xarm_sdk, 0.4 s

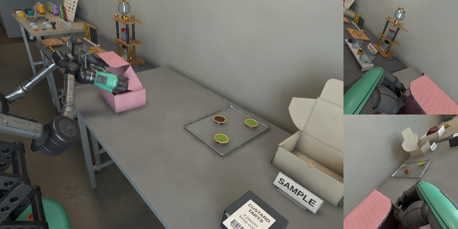R 600 94 154, 82 39 -41, 43 -90 0, 0, tips 16 39 123, 22 56 127, 4 54 124, -12 63 121, -27 49 110. L 592 300 158, 84 -35 -41, -39 -92 -1, 1, tips 15 -39 124, 21 -56 127, 5 -54 125, -12 -61 121, -28 -50 109. Base. Camera 241 -810 594, 48 69 -54, 84 -54 5
right.set_servo_cartesian([599.8, 94.1, 154.4, -179.5, -65.5, 24.9])
right.set_gripper_position(3)
right.move_thumb(16.4, 39.5, 123.2)
right.move_index(21.9, 56.0, 126.8)
right.move_middle(4.0, 53.6, 124.4)
right.move_ring(-12.2, 63.1, 120.9)
right.move_little(-27.2, 49.3, 109.6)
left.set_servo_cartesian([592.2, 299.6, 157.8, -178.4, -65.7, -24.6])
left.set_gripper_position(5)
left.move_thumb(15.1, -39.2, 123.6)
left.move_index(20.9, -55.9, 126.5)
left.move_middle(4.6, -53.6, 125.0)
left.move_ring(-12.3, -61.4, 120.5)
left.move_little(-28.1, -50.4, 109.3)
base.move(0.0, 0.0, 0.0)

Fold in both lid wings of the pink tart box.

right.set_servo_cartesian([592.0, 91.3, 132.8, -179.1, -68.7, 22.9])
right.set_gripper_position(0)
right.move_thumb(15.7, 50.4, 119.2)
right.move_index(19.8, 39.7, 120.7)
right.move_middle(4.2, 51.5, 123.4)
right.move_ring(-12.2, 63.6, 120.8)
right.move_little(-27.1, 49.3, 109.6)
left.set_servo_cartesian([584.0, 302.3, 138.1, -178.8, -69.1, -22.8])
left.set_gripper_position(0)
left.move_thumb(14.8, -52.1, 118.7)
left.move_index(19.8, -40.1, 120.3)
left.move_middle(4.7, -51.7, 124.2)
left.move_ring(-12.3, -61.3, 120.5)
left.move_little(-28.0, -50.8, 109.3)
base.move(0.2, -0.1, 0.0)
